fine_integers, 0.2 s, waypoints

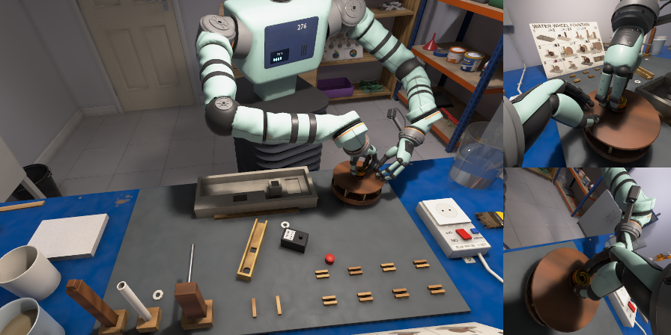R 462 23 104, 1 -2 -100, -4 100 -2, 27, tips 12 20 104, 18 60 105, 3 59 105. L 486 73 96, -27 -62 -74, -88 47 -6, 17, tips 13 -25 105, 18 -54 106, 3 -55 105. Base. Camera 887 -469 650, -71 27 -66, 41 91 -7
46211,2326,10401,-674,31348,-279,2654,1182,2015,10419,1796,5976,10521,303,5881,10454,48551,7327,9590,12584,-21452,5628,1658,1273,-2499,10477,1785,-5366,10565,341,-5468,10518,0,0,0

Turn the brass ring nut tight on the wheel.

46080,2317,10323,6324,30783,-156,1276,1532,2602,10320,1745,5515,10416,402,5867,10441,48529,7298,9163,12596,-21425,5527,1893,1284,-2497,10399,1783,-5356,10496,243,-5948,10802,2,-11,-6
